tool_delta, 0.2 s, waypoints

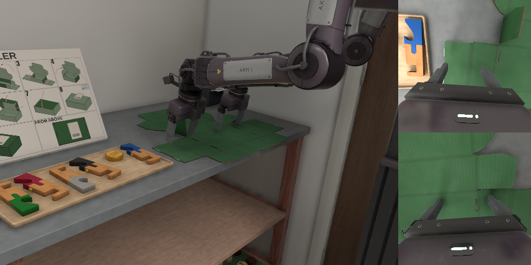R 139 405 1303, -13 98 12, 67 0 74, 110. L -27 369 1053, -15 96 23, 68 -7 73, 80. Base. Camera 422, 2 32 95, 100 -8 0

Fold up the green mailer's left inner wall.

R497500509500500501501 L490479520500500500500
